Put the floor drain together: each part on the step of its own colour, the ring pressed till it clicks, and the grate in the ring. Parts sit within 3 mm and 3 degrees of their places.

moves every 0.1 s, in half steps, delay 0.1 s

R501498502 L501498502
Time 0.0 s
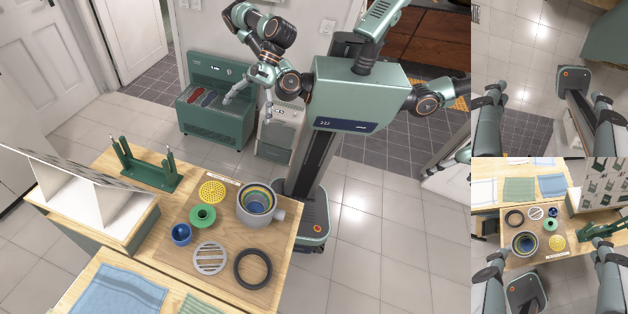C549 R513624408464582456415490552126t500425646i512574647m488574647e506592506 L685667377500600500401500516126t500575645i512426647m488426647e741593431

B500498506
B501493521
R498500501 L498500501 B502487540
B504483552
B504484551
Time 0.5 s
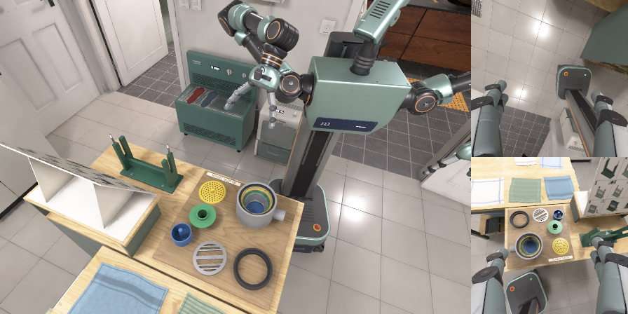C549 R515624400467582453411490545126t500425646i512574647m488574647e501592499 L689667382500600500400500508126t500575645i512426647m488426647e740593439

B503487541
B501493522
hold
hold
hold
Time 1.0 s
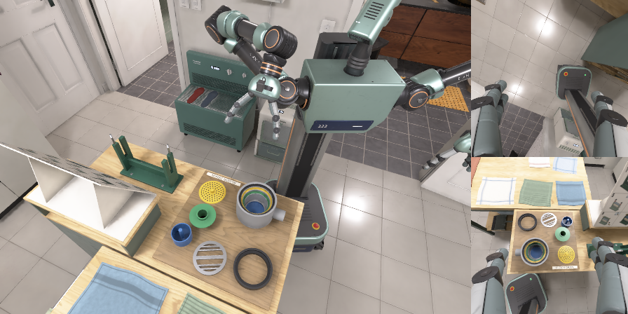C549 R516624390472582450407490536126t500425646i512574647m488574647e492592485 L691667389500600500400500498126t500575645i512426647m488426647e736593453

hold
hold
hold
R498496501 L498496501
R501488502e500490500 L501490502e500490500
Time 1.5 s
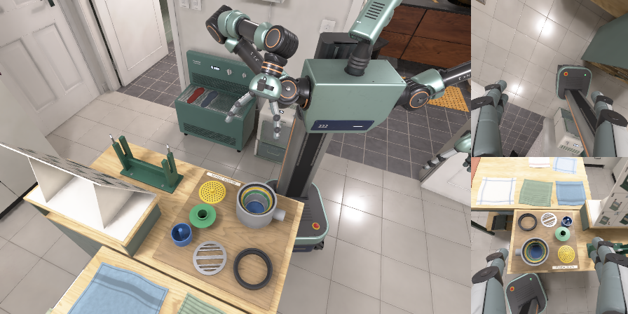C549 R517624390472582450407490536126t500425646i512574647m488574647e493592485 L691667389500600500400500498126t500575645i512426647m488426647e737593453

R501480502e499480498 L501480502e503484501
R501472502e497472499 L501470502e504476499
R499466503e499466498 L498464501e502466499
R499456503e504456502 L498456501e498456501
R499448503e512448506 L498448501e492446503
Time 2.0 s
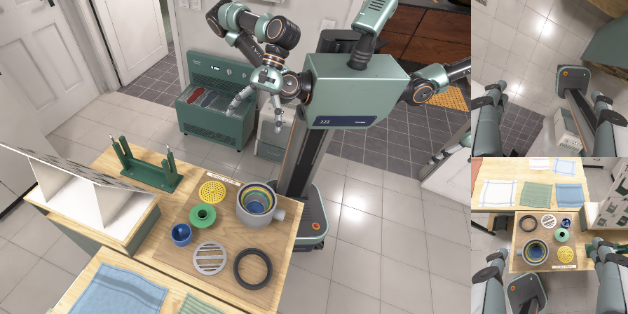C549 R517617390472582450407490536126t500425646i512574647m488574647e493586485 L691660389500600500400500498126t500575645i512426647m488426647e737588453

R501444502e517444510 L501444502e489440505
R501450502e508450504 L501450502e495450503
R500452500e503454501 L498454501e498454501
R500456500e499458498 L498456501e500458500
R498456501e500456500 L500456500e500456500
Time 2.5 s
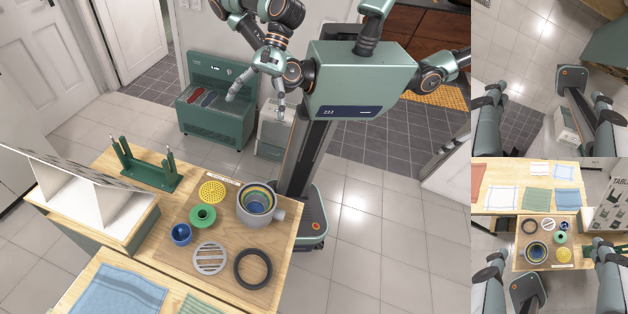C549 R517604390472582450407490536126t500425646i512574647m488574647e495573487 L691647389500600500400500498126t500575645i512426647m488426647e735574454

R498460501e496460498 L500458500e502462499
R499458503e500460500 L499458503e500458500
R501456502e500458500 L499456503e500458500
R501454502e501456502 L499454503e500456500
R500456500e496458498 L500456500e502458499
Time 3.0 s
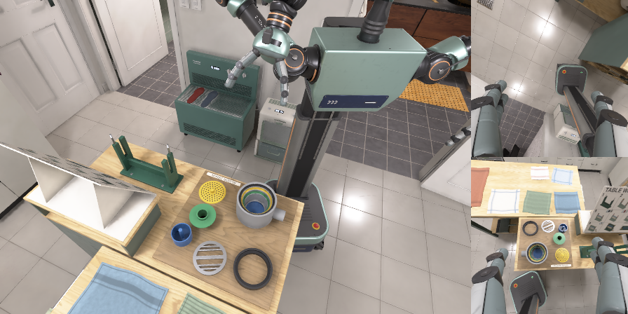C549 R517593390472582450407490536126t500425646i512574647m488574647e496562487 L691636389500600500400500498126t500575645i512426647m488426647e735563454

R498456501e500456500 L500456500e500456500
R498458501e500458500 L498458501e500458500
R499458503e499460498 L499458503e502460499
R499456503e499458498 L499456503e502458499
R499454503e501454502 L501454502e500454500
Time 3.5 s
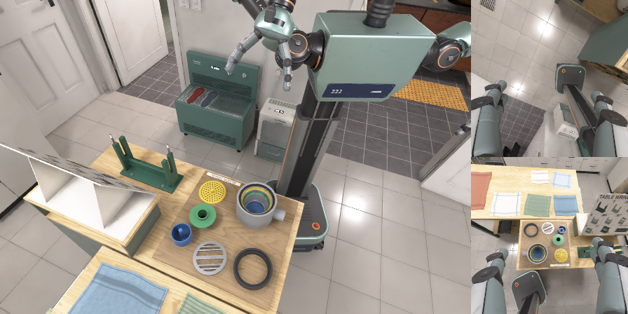C549 R517582390472582450407490536126t500425646i512574647m488574647e495551487 L691624389500600500400500498126t500575645i512426647m488426647e735551454

R500458500e499458498 L500458500e502458499
R500458500e499460498 L498458501e502460499
R500458500e499458498 L498458501e500458500
R499458503e500460500 L499458503e500460500
R499458503e501458502 L499456503e500458500
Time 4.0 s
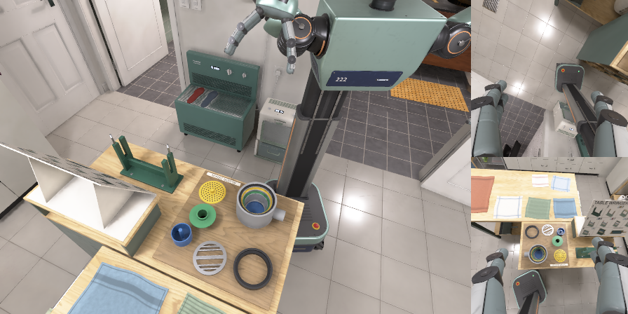C549 R517571390472582450407490536126t500425646i512574647m488574647e495539487 L691613389500600500400500498126t500575645i512426647m488426647e735540453

R499456503e501458502 L501454502e500456500
R499458503e499458498 L500458500e502458499
R499456503e500458500 L498458501e502458499
R500456500e500458500 L498456501e500458500
R500458500e495460496 L501458502e503462498
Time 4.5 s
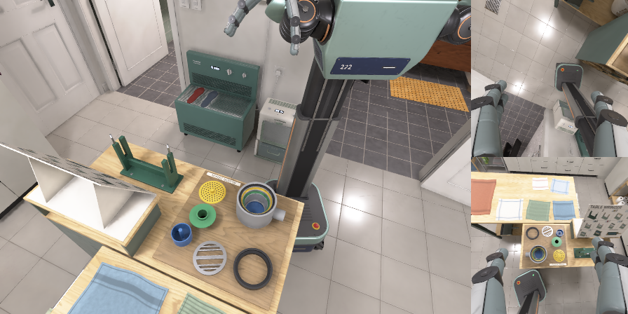C549 R517559390472582450407490536126t500425646i512574647m488574647e495528487 L691602389500600500400500498126t500575645i512426647m488426647e735529453

R499468503e483470490 L501468502e510472493
R499476503e483478490 L498476501e510480493
R498486501e492486496 L498484501e503486498
R498494501e500494500 Le500494500
hold
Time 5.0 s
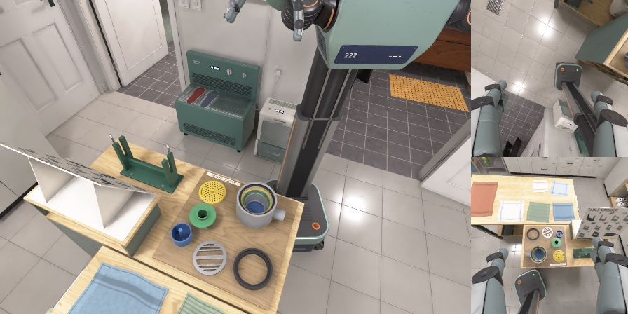C549 R517553390472582450407490536126t500425646i512574647m488574647e492521485 L691596389500600500400500498126t500575645i512426647m488426647e737522452

R499496503
hold
hold
R497500495505504494500t500505500i500495500m500495500
R492504488513510486500t500512500i500488500m500488500
R488512479520516476500
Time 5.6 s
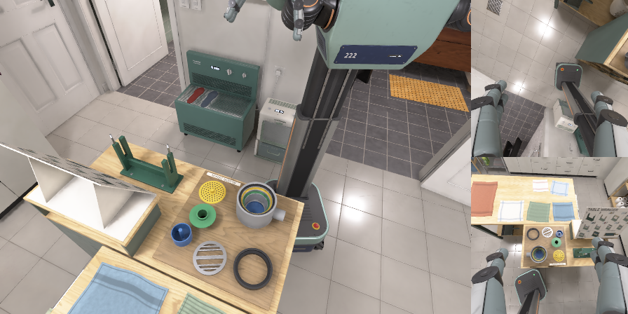C549 R517553389473583451408491537126t500426646i512573647m488573647e493520484 L691595389500600500400500498126t500575645i512426647m488426647e737522453

R485520471526522470500t500510499i500490499m500490499
R478528464532528466500t500507500i500489500m500489500
R473536461537534462500t500506500i500489500m500489500
R470542460539536458500t500506500i500488500m500488500
R469546463538538459500t500506500i500489500m500489500
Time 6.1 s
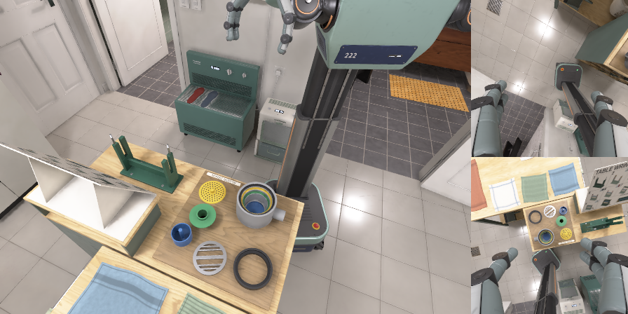C549 R513559382491597479417504556095t500442646i512554647m488554647e486518465 L691595389500600500400500498126t500575645i512426647m488426647e737522453

R469552466537540462500t500507500i500488500m500488500
R471554469535540463500t500508500i500488500m500488500
R471558472535544463500t500509500i500488500m500488500
R470560470534546464500t500509500i500488500m500488500
R470564470529546465500t500509500i500488500m500488500
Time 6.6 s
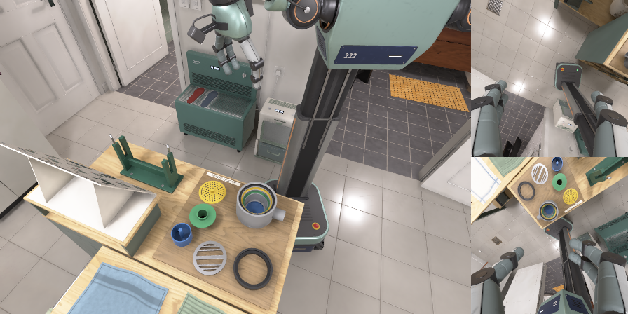C549 R505574373525596510446506584068t500452646i512537647m488537647e478526445 L691595389500600500400500498126t500575645i512426647m488426647e737522453

R471566472527546465500t500509500i500488500m500488500
R472568473525548466500t500512500i500487500m500487500
R472570473525552466500t500512500i500494500m500494500
R473572475523554467500t500512500i500494500m500494500
R473574475523554467500t500513500
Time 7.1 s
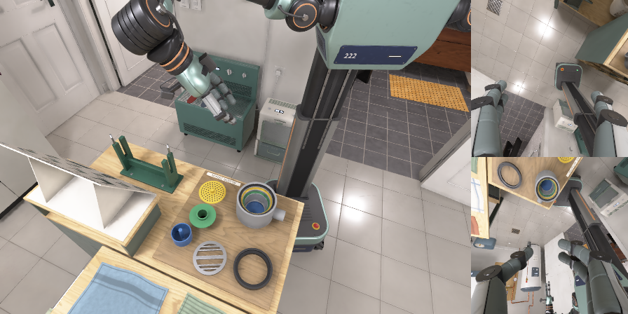C549 R498591365561578514487493599035t500468646i512520647m488520647e473541436 L691595389500600500400500498126t500575645i512426647m488426647e737522453

R475574474520554469500t500504499i500496499m500496499
R477572474518556470500t500515494i500487495m500487495
R477572474518558470500t500504499i500498499m500498499
R476570475517558471500t500514496i500491497m500491497
R476568475516558474500t500497503i500506503m500506503
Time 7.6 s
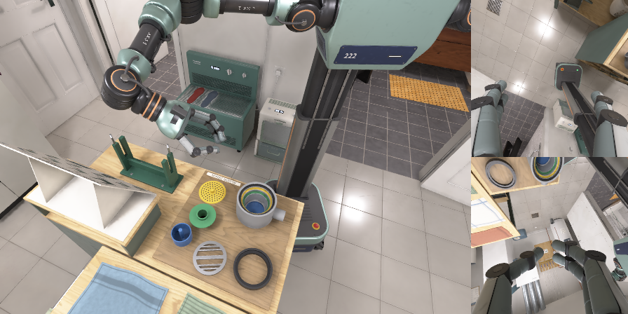C549 R492611357582556489531471590010t500484643i512511644m488511644e470556435 L691595389500600500400500498126t500575645i512426647m488426647e737522453

R479566473515558473500t500497502e497558524
R478566472518560473500i500507502m500507502e500538517
R479562470518560473500e500530517
R481558469516558474500e502536520
R483554468515558473500
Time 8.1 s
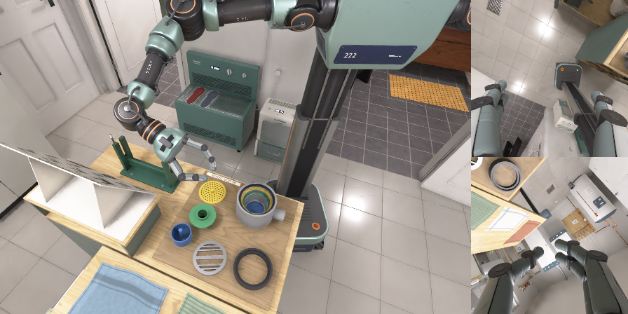C549 R485628348579539453561447558017t500482645i512517647m488517647e469570441 L691595389500600500400500498126t500575645i512426647m488426647e737522453

R483550468517558471500
R481548469518558470500
R481548472517558469500
R480544475517558469500
R478544479519558467500
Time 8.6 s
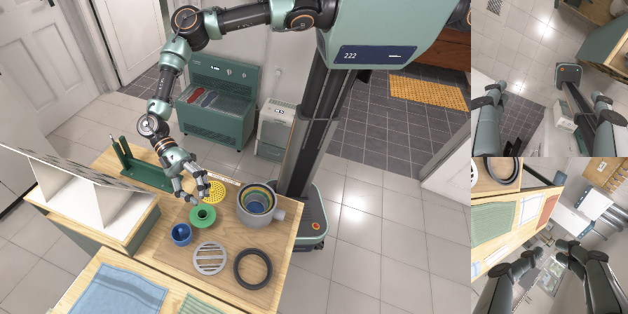C549 R479642339555531422563423514018t500482645i512517646m488517646e471582448 L691595389500600500400500498126t500575645i512426647m488426647e737522453

R476544483519556467500
R474544487518554466500
R473546492518554466500
R472550498519554465500
R473550499519554465500
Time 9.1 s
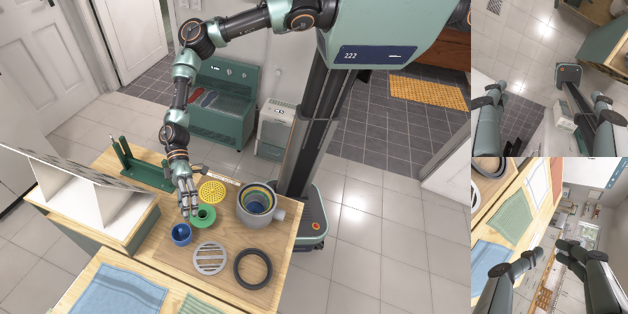C549 R472655334520533408532409474018t500482645i512517646m488517646e474592453 L691595389500600500400500498126t500575645i512426647m488426647e737522453

R472554502520554462500
R476554504520552462500
R477556509520552462500
R480556509520552462500
R481558511520552462500
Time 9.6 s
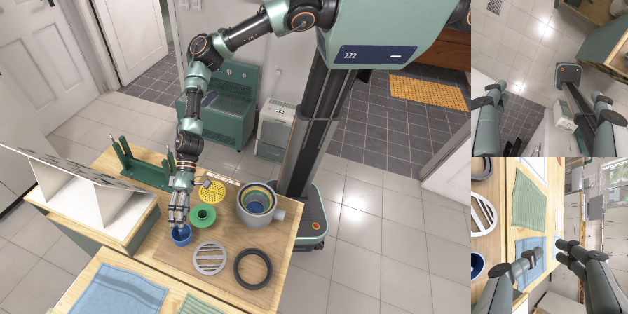C549 R464670335491548413482413454018t500482645i512517646m488517646e480604455 L691595389500600500400500498126t500575645i512426647m488426647e736522453

R485558510519552460500
R488558511519550460500
R491556511520550462500
R495554513523550462500
R496552515523550462500
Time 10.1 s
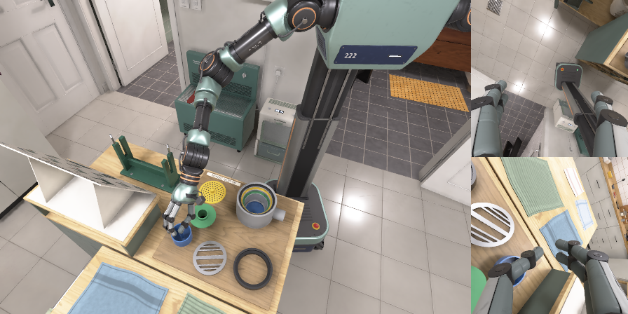C549 R460686337475568431434436460018t500482645i512517646m488517646e488616450 L691595389500600500400500498126t500575645i512426647m488426647e736522453

R497548517524548464500
R498540518523546470500
R499532520522540475500
R498526521521534478500
R496520519517528483500
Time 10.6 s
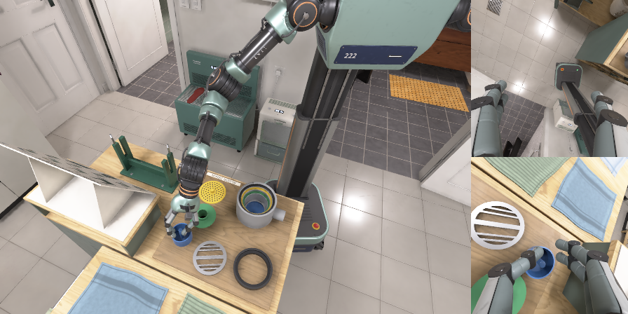C549 R459699342475588459407467485018t500482645i512517646m488517646e495623439 L691595389500600500400500498126t500575645i512426647m488426647e737522453

R495512518514522488500
R497508517510516490500
R497504514507512493500
R498500508505506497500
hold
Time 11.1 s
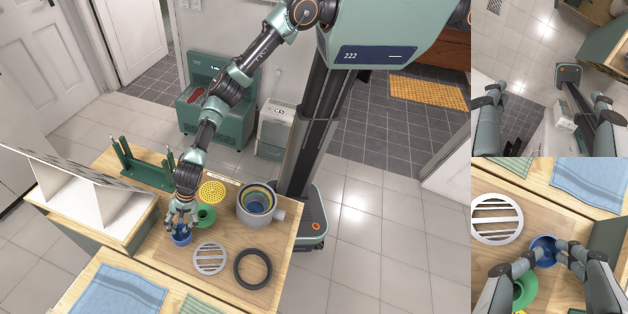C549 R458703346480594474402479500018t500482645i512517646m488517646e497623433 L691595389500600500400500498126t500575645i512426647m488426647e737522453

hold
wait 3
R499496503
hold
hold
hold
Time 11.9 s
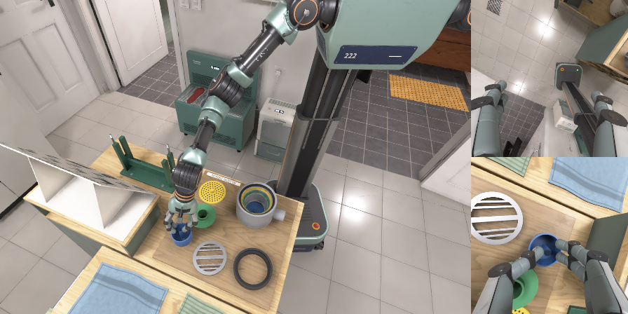C549 R458703347480595475402479500018t500482645i512517646m488517646e496623433 L691595389500600500400500498126t500575645i512426647m488426647e737522453

R501514504
R501530504
R501534502
R498526501
R499514503
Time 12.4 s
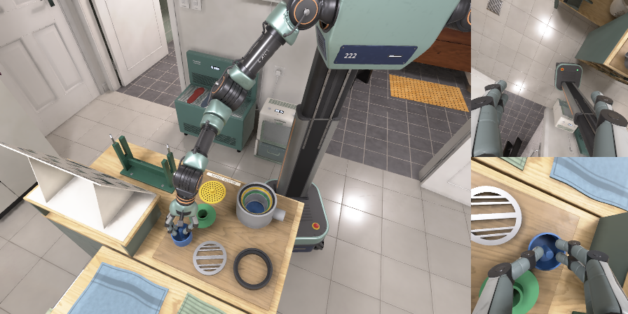C549 R458708347480595475402479500018t500482645i512517646m488517646e499624430 L691595389500600500400500498126t500575645i512426647m488426647e737522453

hold
hold
Rt500503500i500496500m500496500
Rt500504500i500495500m500495500
Rt500504500
Rt500504500i500495500m500495500
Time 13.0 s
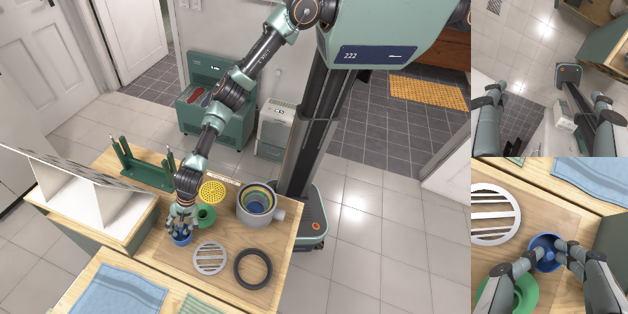C549 R458710347480595475402479500013t500484645i512515647m488515647e500625430 L691595389500600500400500498126t500575645i512426647m488426647e737522453

Rt500504500i500495500m500495500
Rt500499500i500495500m500499500
Ri500495500m500500499
Ri500495500
Rt500505499i500499499m500496499
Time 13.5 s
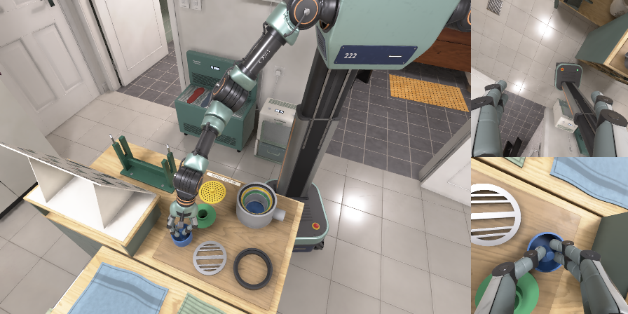C549 R458710347480595475402479500008t500485646i512508647m488513647e500625430 L691595389500600500400500498126t500575645i512426647m488426647e737522453

Rt500506499i500499499m500494499
Ri500500499
Rm500494498
hold
Rt500504498
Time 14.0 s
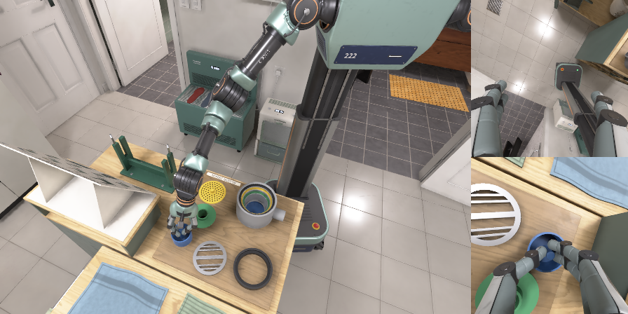C549 R458710347480595475402479500004t500487646i512506646m488512647e500625430 L691595389500600500400500498126t500575645i512426647m488426647e737522453

hold
R501496502
R501480502
R501460502
R499436503
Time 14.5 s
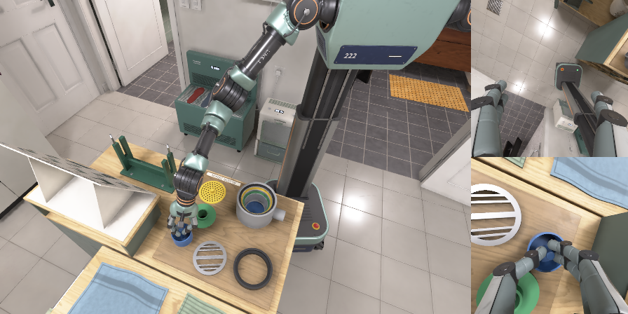C549 R458708347480595475402479500004t500487645i512506646m488512647e499624430 L691595389500600500400500498126t500575645i512426647m488426647e737522453

R503420505
R529420514
R560434527500496500500
R581452536500492500500
R591462539500488500500
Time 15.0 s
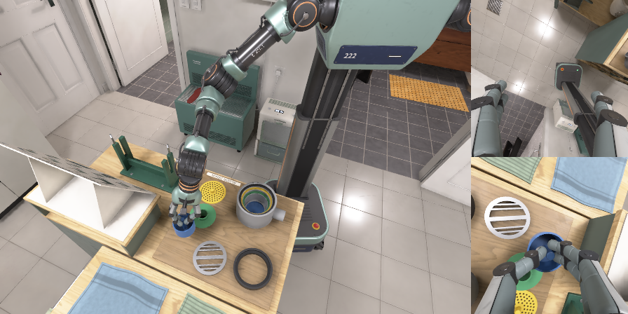C549 R464691350479594474402479499004t500487645i512506646m488512647e490618441 L691595389500600500400500498126t500575645i512426647m488426647e737522453

R596470540501486497500
R596474540501484497500
R596478540502482499500
R593480540500482500500
R596482540500482500500
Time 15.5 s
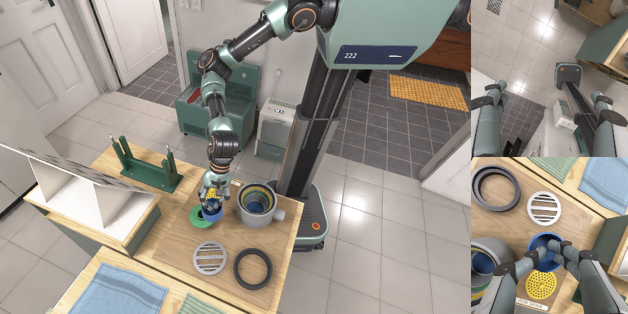C549 R489683359483595472403479487004t500487645i512506646m488512647e486614453 L691595389500600500400500498126t500575645i512426647m488426647e737522453

R597484542499482498500
R595488542499482498500
R595492542502484499500
R589498538502486499500
R578502531500488500500
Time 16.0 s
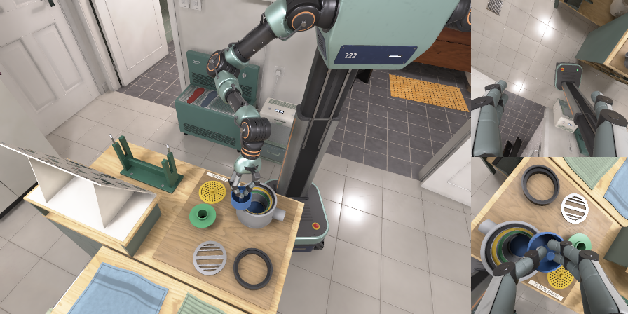C549 R514680370488594470406479472004t500487645i512506646m488512647e495621463 L691595389500600500400500498126t500575645i512426647m488426647e736522453

R553510524500492500500
R533516516500496500500
R516512509
hold
hold
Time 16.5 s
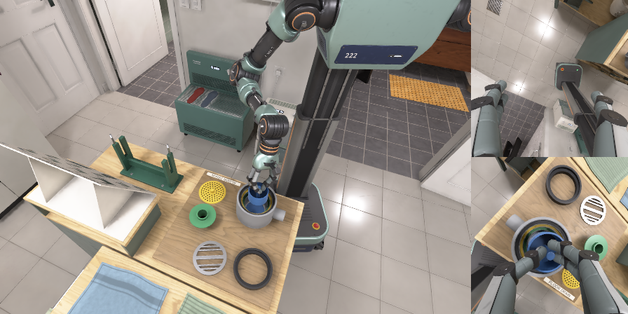C549 R527682375490594469408479466004t500487645i512506646m488512647e513632470 L691595389500600500400500498126t500575645i512426647m488426647e736521453

hold
hold
hold
R499518503
R498538504
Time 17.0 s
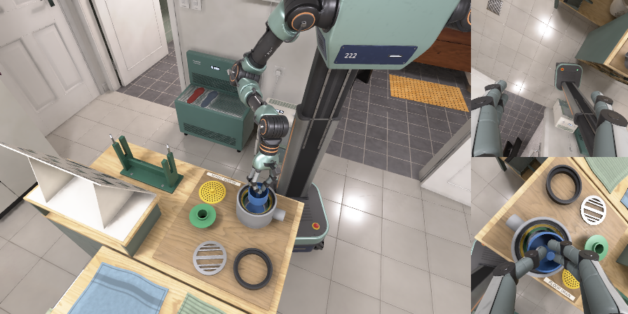C549 R527683375490594469408479466004t500487645i512506646m488512647e513632470 L691595389500600500400500498126t500575645i512426647m488426647e736522453

R499560506501500502500
R498568504
R499570503
R499560503
R501548502
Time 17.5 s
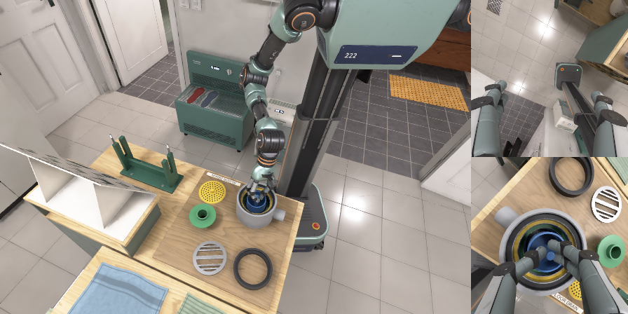C549 R527699375489595470409478466004t500487645i512506646m488512647e522635471 L691595389500600500400500498126t500575645i512426647m488426647e736522453

R499534503
R498522501
R498514501
R500508500
R499506503
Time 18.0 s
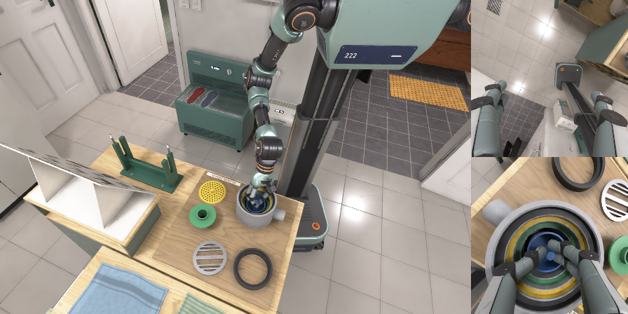C549 R527707375489595469409478466004t500487645i512506646m488512647e526637471 L691595389500600500400500498126t500575645i512426647m488426647e736522453

R499504503
Rt500503499m500493497
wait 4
R498500501
hold
hold
Rt500502499m500497499
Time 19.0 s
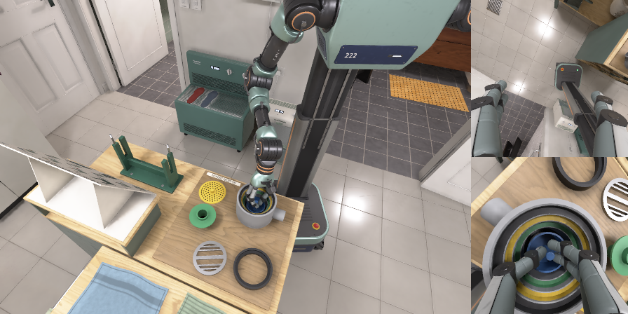C549 R527708375489595469409478466006t500486646i512506646m488513647e526637471 L691595389500600500400500498126t500575645i512426647m488426647e736522453

Rt500501500m500500501
Rt500498500i500502500m500502500
Rt500497500i500503500m500503500
Rt500496500i500504500m500503499
R499500503
Rt500499500i500506501
Ri500506501
R498486501
R498464501
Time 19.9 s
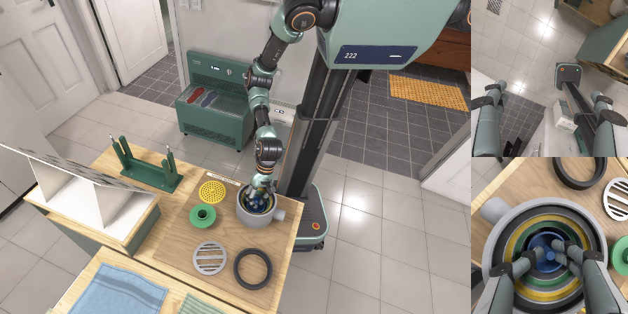C549 R527708375489595469409478466014t500483646i512512646m488515646e527637471 L691595389500600500400500498126t500575645i512426647m488426647e736522453

R484448499502506499500
R459446494502516496500i500501500
R439454489504526492500t500492500i500509500m500509500
R428464484506532491500t500484500i500518500m500517500
R427474485509536492500t500484500m500516500
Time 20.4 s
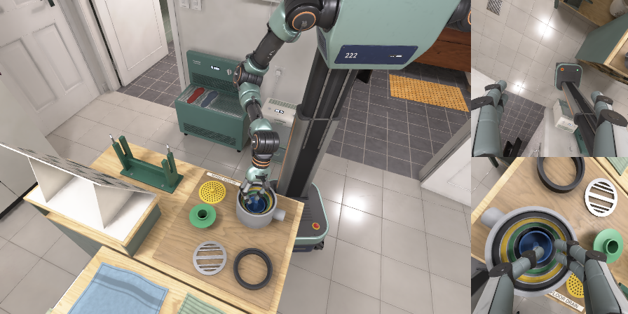C549 R520697374489595472405481475018t500481646i512516647m488517646e513632468 L692595389500600500400500498126t500575645i512426647m488426647e737522453

R430478487509538492500
R433480488508538490500
R436484488508536490500t500499500
R437488490509536492500
R436490488509536492500
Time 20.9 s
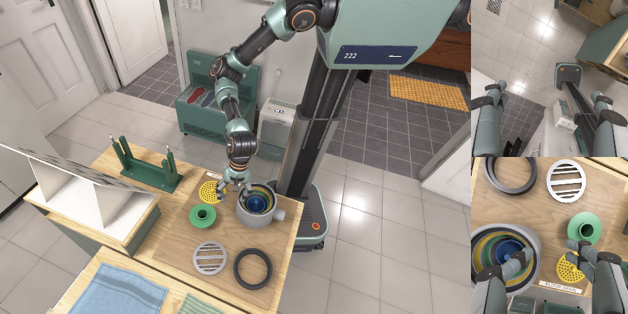C549 R502692370490598483401491507050t500466646i512533647m488533646e494622458 L691595389500600500400500498126t500575645i512426647m488426647e737522453

R436496488506536491500
R433502488506536491500
R436512488509536492500
R439524489509536492500
R447538490507534493500
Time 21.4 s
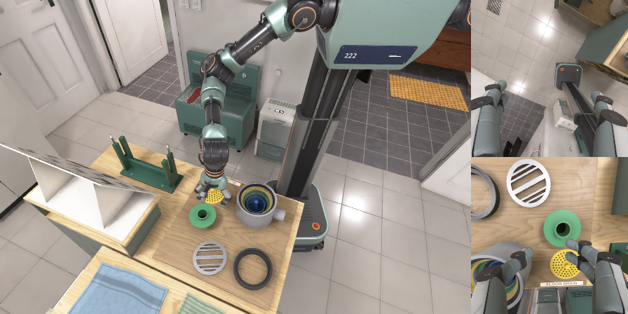C549 R484692367494600493408497538050t500466646i512533647m488533646e489617449 L691595389500600500400500498126t500575645i512426647m488426647e737522453

R457550494505532494500
R473552497504526495500
R489546498504520495500
R498530501503512498500
hold
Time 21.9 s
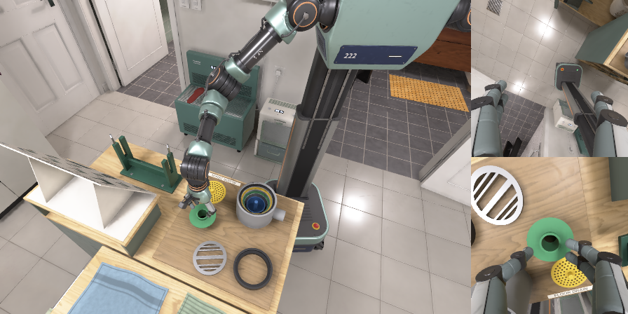C549 R475704365500600500421500561050t500466646i512533647m488533646e495622439 L691595389500600500400500498126t500575645i512426647m488426647e737522453

R499500503
hold
hold
hold
hold
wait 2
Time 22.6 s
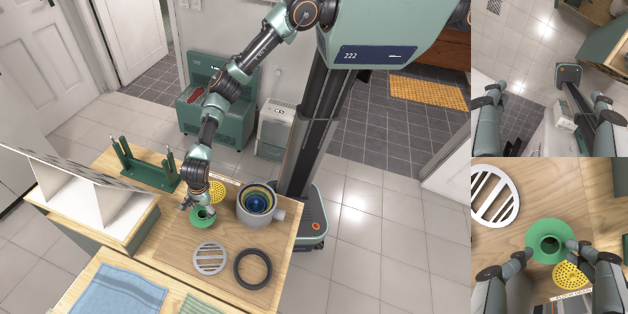C549 R475706365500600500422500562050t500466646i512533647m488533646e496623438 L691595389500600500400500498126t500575645i512426647m488426647e737522453

R502514503
R503528505
R502532503
R499524503
R501514502
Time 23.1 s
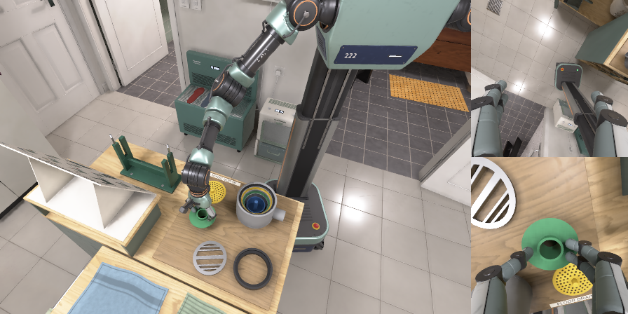C549 R475711366500600500422500562050t500466646i512533647m488533646e498625437 L691595389500600500400500498126t500575645i512426647m488426647e737522453

hold
hold
R499500503t500504500i500496500m500496500
Rt500505500i500490500m500495500
Rt500505500i500495500
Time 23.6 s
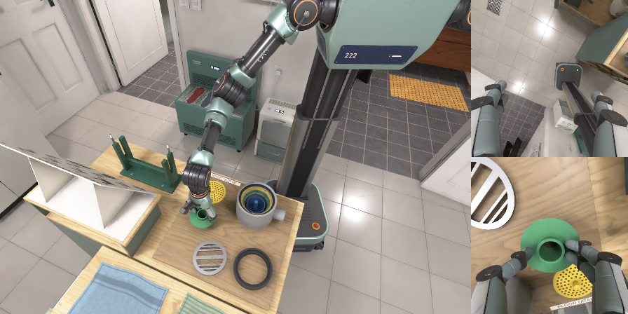C549 R476712365500600500422500562047t500467646i512532646m488531646e499626436 L691595389500600500400500498126t500575645i512426647m488426647e737522453

Rt500505500i500495500m500495500
Rt500505500i500501500m500495500
Rt500505500m500500501
Rt500504499i500497499m500497499
Rt500508497i500492498m500493498
Rt500511496i500489498m500490497
Ri500491498
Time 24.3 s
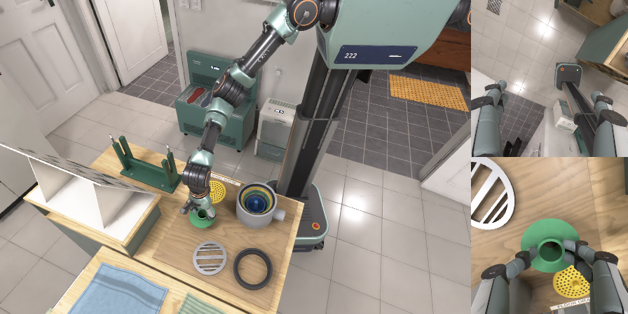C549 R476712366500600500422500562036t500474645i512527646m488527646e499626436 L691595389500600500400500498126t500575645i512426647m488426647e737522453

Rt500511497i500491498m500490498
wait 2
R499482503
R501462502
R507438503
R521424505499498498500
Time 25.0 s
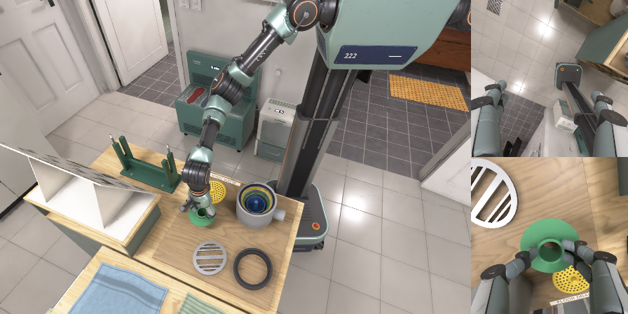C549 R476708366500600500422500562035t500474645i512526646m488526646e497625438 L691595389500600500400500498126t500575645i512426647m488426647e737522453

R540418511499494498500
R559418515500490500500
R573434518500490500500
R585446517500490500500
R594460520502490499500
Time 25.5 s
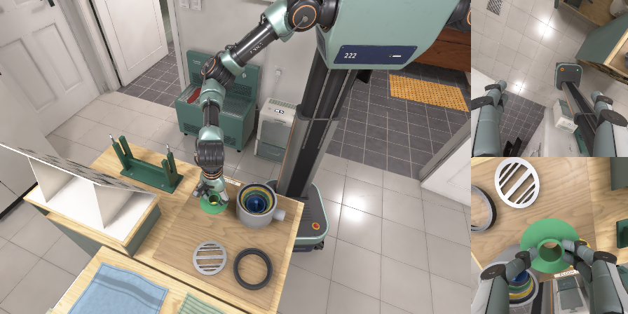C549 R489689368499600500418500557035t500474645i512526646m488526646e489617446 L691595389500600500400500498126t500575645i512426647m488426647e737522453

R597474520502490499500
R601486523501490497500
R598492522499490498500
R590498521500492500500
R577504517500494500500
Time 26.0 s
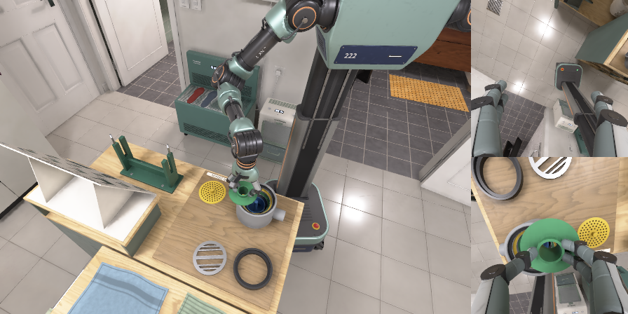C549 R515684373500600499413500549035t500474645i512526646m488526646e498625451 L691595389500600500400500498126t500575645i512426647m488426647e736522453

R558508513502496499500
R538508510502496499500
R518506505
hold
hold
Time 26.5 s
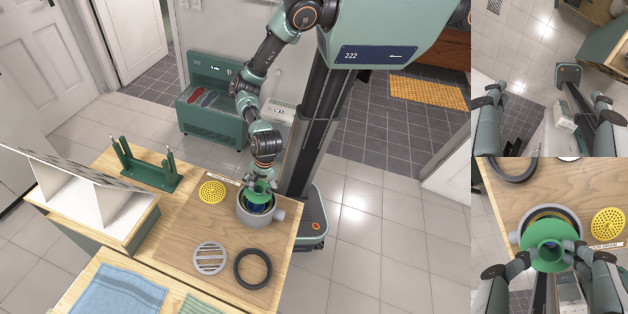C549 R526686376500600500411500546035t500474645i512526646m488526646e513635453 L691595389500600500400500498126t500575645i512426647m488426647e736522453

hold
hold
hold
R501518502
R501540502
R499554503
